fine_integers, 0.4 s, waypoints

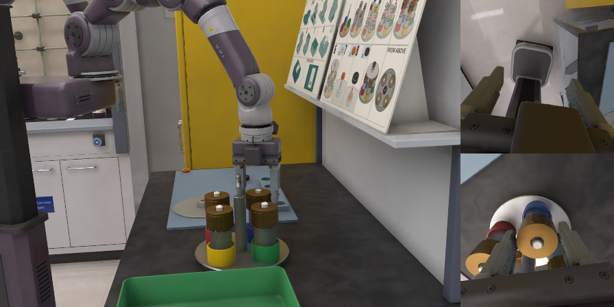R -71 -636 115, 0 0 -100, 3 -100 0, 60. L 413 4 232, 0 0 -100, 0 -100 0, 94. Base. Camera -1024 -873 442, 93 29 -23, 29 -96 -4
-7071,-63557,11499,-31402,-478,-7,6050,41251,399,23158,-31396,0,19,9400,0,0,0

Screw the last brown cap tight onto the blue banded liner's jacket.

-7068,-63560,11495,-27754,-14695,19,6110,41245,394,23156,-31396,0,20,9400,-1,1,3
